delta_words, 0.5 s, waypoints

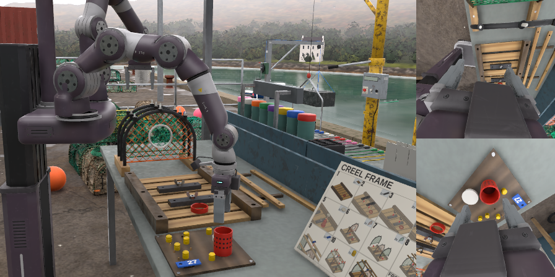R 51 465 1141, -1 100 1, -25 1 -97, 74. L -291 173 1835, 0 100 0, 99 0 10, 94. Base. Camera 591, 0 21 98, 100 -2 0

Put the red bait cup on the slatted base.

R right 4 up 1 near 13 tipaway 0 L right 0 B500500500
